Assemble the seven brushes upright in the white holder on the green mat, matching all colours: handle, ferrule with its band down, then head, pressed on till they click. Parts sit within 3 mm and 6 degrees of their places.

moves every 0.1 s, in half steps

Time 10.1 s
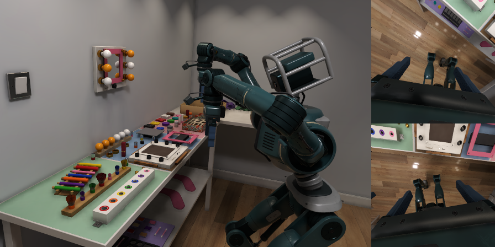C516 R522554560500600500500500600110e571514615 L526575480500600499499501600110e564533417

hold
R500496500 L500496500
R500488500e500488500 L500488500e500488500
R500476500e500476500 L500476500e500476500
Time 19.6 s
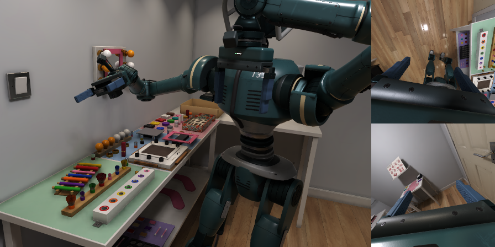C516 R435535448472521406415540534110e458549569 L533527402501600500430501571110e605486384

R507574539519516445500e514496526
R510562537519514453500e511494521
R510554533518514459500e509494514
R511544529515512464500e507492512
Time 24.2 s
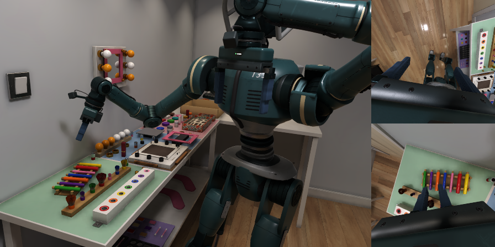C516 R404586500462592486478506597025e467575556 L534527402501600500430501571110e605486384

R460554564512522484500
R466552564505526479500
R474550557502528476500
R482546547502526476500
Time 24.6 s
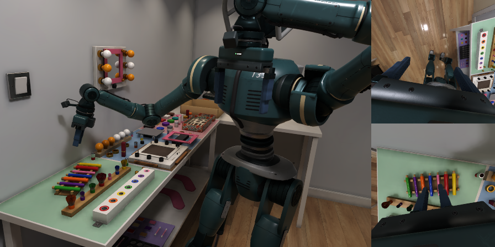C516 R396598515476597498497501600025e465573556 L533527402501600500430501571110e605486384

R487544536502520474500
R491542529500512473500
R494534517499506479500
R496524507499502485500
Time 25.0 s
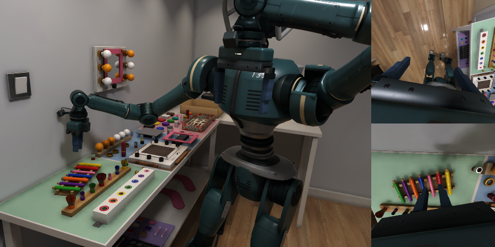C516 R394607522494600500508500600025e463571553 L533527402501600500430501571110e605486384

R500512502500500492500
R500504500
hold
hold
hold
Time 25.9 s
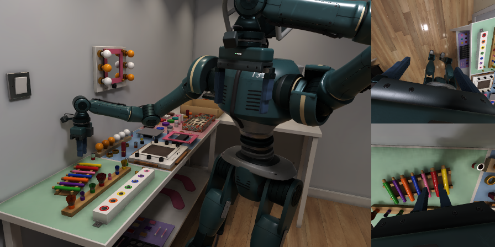C516 R398614525497600500508500600025e465574555 L534527402501600500430501571110e605486384

R520556511
R509544504
R502524500
hold
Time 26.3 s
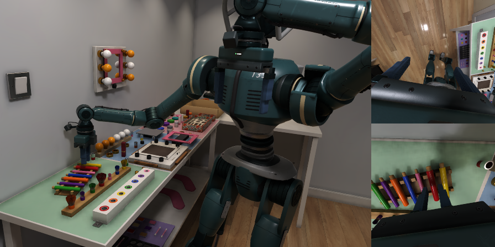C516 R400622526497600500508500600025e469577557 L533527402501600500430501571110e605486384

hold
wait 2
R498510500
R498524500
R500538498
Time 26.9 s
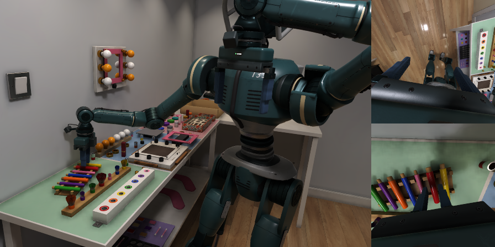C516 R400625526497600500508500600025e469577556 L533527402501600500430501571110e605486384

R500542498
R500532500
R500514500500500502500
hold
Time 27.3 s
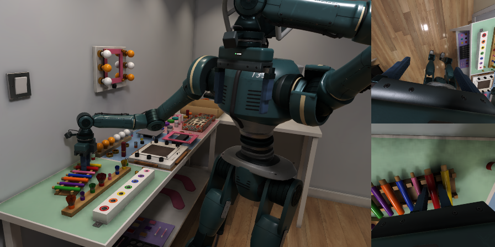C516 R400630526497600500508500600025e470579555 L533527402501600500430501571110e605486384

hold
hold
R500500500500500500475
hold
hold
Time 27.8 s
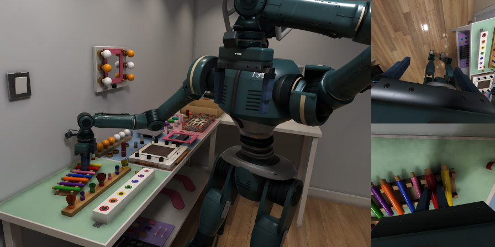C516 R400630526497600500508500600017e470579555 L534527402501600500430501571110e605486384

hold
hold
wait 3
R500480500501500502500
R500458500501500506500
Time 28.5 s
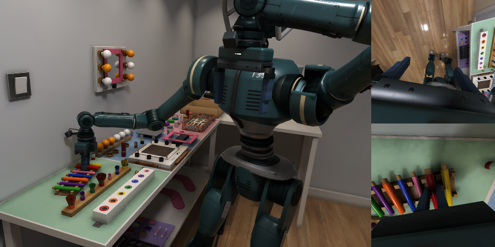C516 R400629526496600500508500600016e471579556 L533527402501600500430501571110e605486384

R500428500502500511500
R505410495501500515500
R516410477501498521500
R529424456502496527500
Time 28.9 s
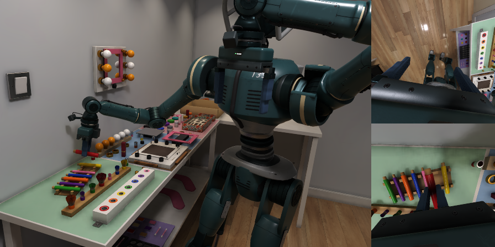C516 R401612524485599501508500600016e471578560 L533527402501600500430501571110e605486384

R545454433501496531500
R555478417500494535500
R561490408501494537500
R562490406501494539500
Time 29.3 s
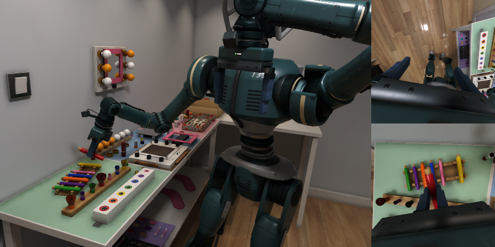C516 R413605505457590502503500600016e478583560 L533527402501600500430501571110e605486384

R562490406499494537500
R562488404500494535500
R562484404500494533500
R562484404499494529500
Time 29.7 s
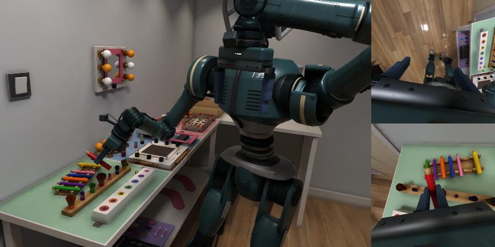C516 R426602485436577500499500600016e482589552 L533527402501600500430501571110e605486384

R564482404498492524500
R564480404499492522500e507516430
R564480406499492520500e506514423
R562478406498494518500e509512420
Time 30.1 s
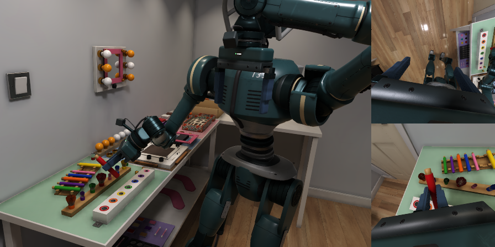C516 R439598465425566495494500600016e484593537 L533527402501600500430501571110e605486384

R561478408498494516500
R557478415498494516500
R547484433499494512500
R532490454500496508500
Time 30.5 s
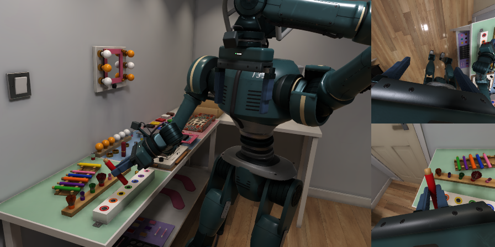C516 R450594449419558492490500599016e487594522 L534527402501600500430501571110e605486384

R516494475e515504479
R506498491500498502500
hold
hold
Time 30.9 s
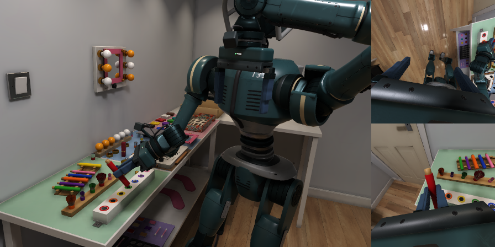C516 R451594447418557491489500599016e489595519 L533527402501600500430501571110e605486384

hold
R492504500499500506500
R484508498499500514500
R476512498498500524500
R469514499497500530500
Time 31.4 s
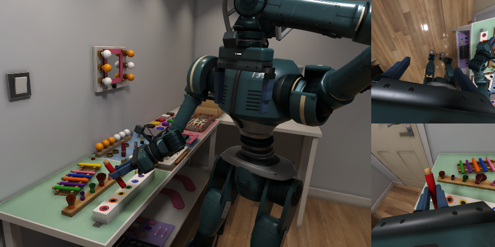C516 R448595447413549491489499599016e488595521 L533527402501600500430501571110e605486384

R466518498494500535500
R464518495493500537500
R470516497495500538500
R476514498496500534500
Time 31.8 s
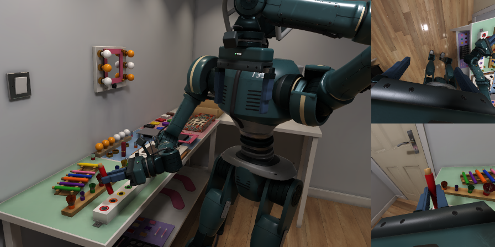C516 R441599446403524489489500599016e486594526 L533527402501600500430501571110e605486384

R482522498496500524500
R484530498498502516500
R490522500
hold
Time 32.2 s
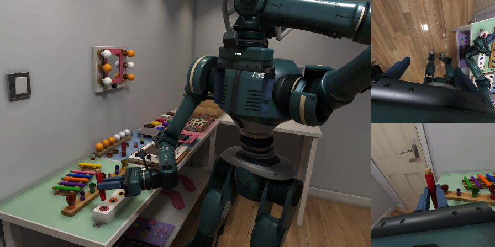C516 R438603446401510490490500599016e486595526 L533527402501600500430501571110e605486384

hold
hold
hold
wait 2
R506510499500500508500
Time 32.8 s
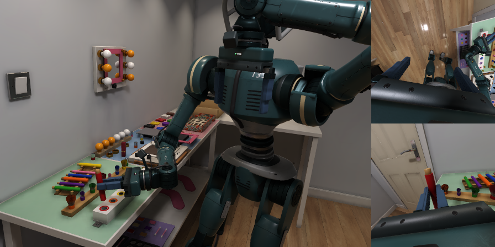C516 R438603446401511490490500599016e487595526 L533527402501600500430501571110e605486384

R511520498498500518500
R511524498497500520500
R509522498498500518500e502500490
R506520499500500510500
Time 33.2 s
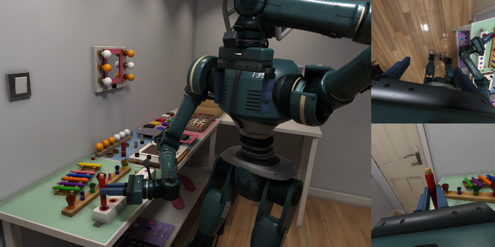C516 R440608445401498489489500599016e488595524 L534527402501600500430501571110e605486384

R502518499
R500520500
R500520500
R500514500
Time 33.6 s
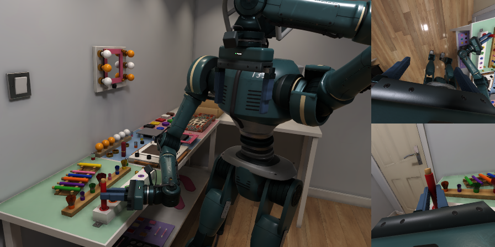C516 R440612445401496489489499599016e489596523 L534527402501600500430501571110e605486384

hold
hold
hold
R500518500
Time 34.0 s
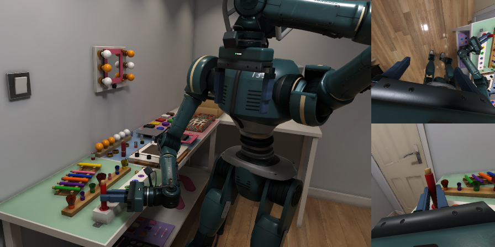C516 R440613445401497489489500599016e489596523 L534527402501600500430501571110e605486384

R500534500
R500534500
R500520500
R500510500
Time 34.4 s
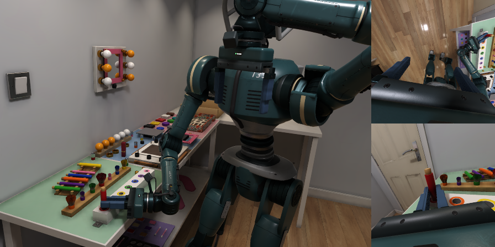C516 R440618445401496489489500599016e491596522 L534527402501600500430501571110e605486384

R500504500500500500510
R500504500500500500508
hold
hold
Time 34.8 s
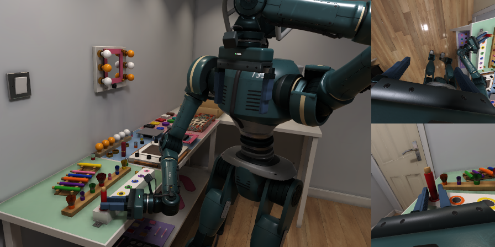C516 R440619445401496489489499599024e491596522 L533527402501600500430501571110e605486384

R502496500
R508484502
R518468504500500498500
R526448504501500494500
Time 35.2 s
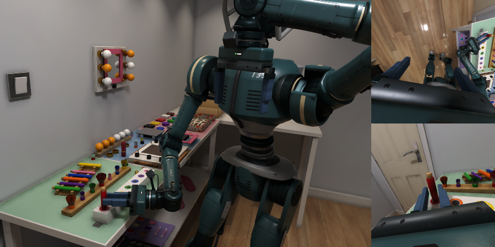C516 R443614446401497489489500599024e491596523 L533527402501600500430501571110e605486384

R528434503501500486500
R518428502503500478500e487496513
R506430501504500468500e482492506
R499438504503500464500
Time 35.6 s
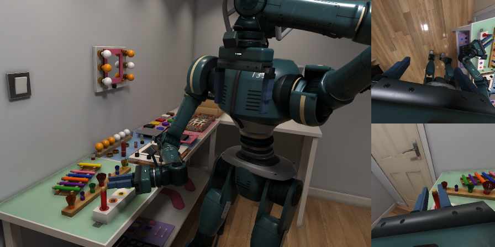C516 R446600446402516489489500599024e489596526 L533527402501600500430501571110e605486384

R497448512503500464500
R488462534504504466500
R474476557504508466500
R456498570503508472500
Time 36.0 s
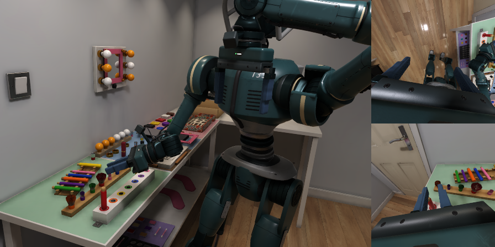C516 R443593453408538493492500600024e487595528 L534527402501600500430501571110e605486384

R443512573502508476500e477490554
R441520566501508471500e476486550
R443520558500506467500
R441520556499506463500
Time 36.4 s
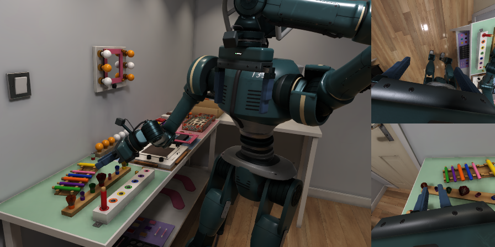C516 R432596467417556497497501600024e483592538 L533527402501600500430501571110e605486384

R438524561501506463500
R433524564501506463500
R428524567499506463500
R426524569499506463500
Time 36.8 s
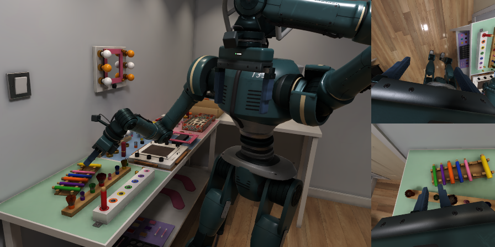C516 R416602482438579500503502600024e479589544 L534527402501600500430501571110e605486384

R426524569501506463500
R429526565501506463500
R432532562501506463500
R448540547499504463500
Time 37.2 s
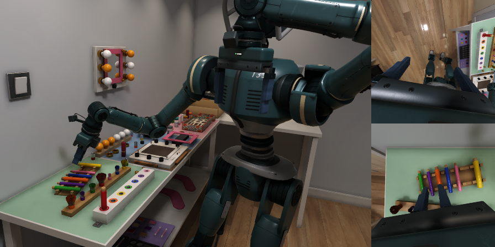C516 R401608496461592502507500600024e472584545 L533527402501600500430501571110e605486384

R466546531499504463500
R481552518498502465500
R491554510499500469500
R497544505498500475500
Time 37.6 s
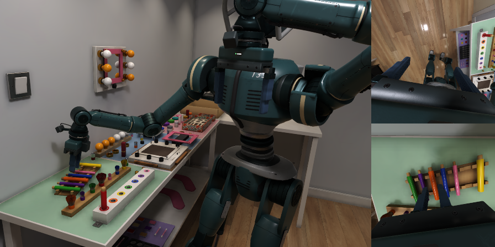C516 R398619500486599501509500600024e467580540 L533527402501600500430501571110e605486384

R498532501498500483500
R500516500500500492500
hold
R500500500
hold
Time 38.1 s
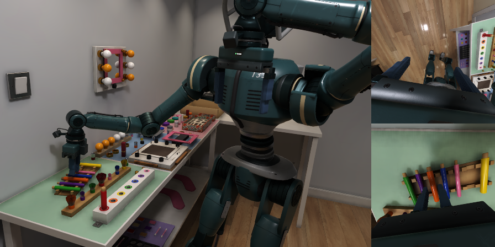C516 R398622500491600501509500600024e466579538 L534527402501600500430501571110e605486384

hold
R500510498
R500524498500498500500
R500538500
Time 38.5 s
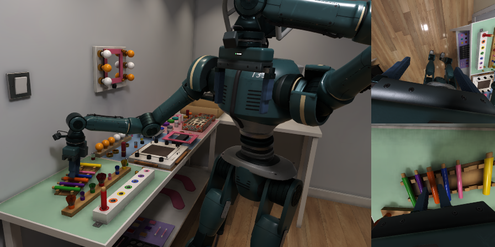C516 R398625499491600501508500600024e466579537 L534527402501600500430501571110e605486384

R500542500
R500530500
R500514500
R500504500
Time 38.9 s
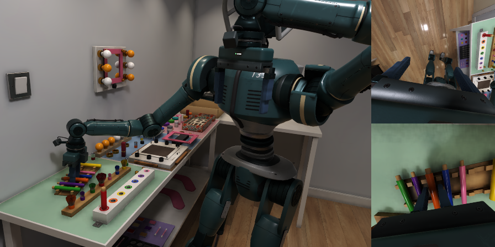C516 R398630499491600501508500600024e467580537 L533527402501600500430501571110e605486384

hold
hold
R500498500500500500476
hold
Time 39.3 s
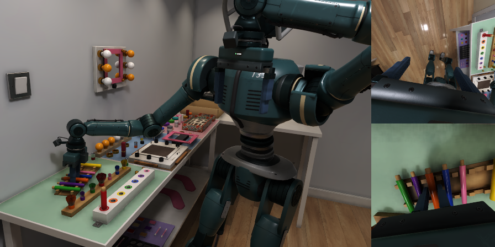C516 R398630499491600501508500600017e467581537 L533527402501600500430501571110e605486384

hold
hold
hold
hold
R500484500499500506500
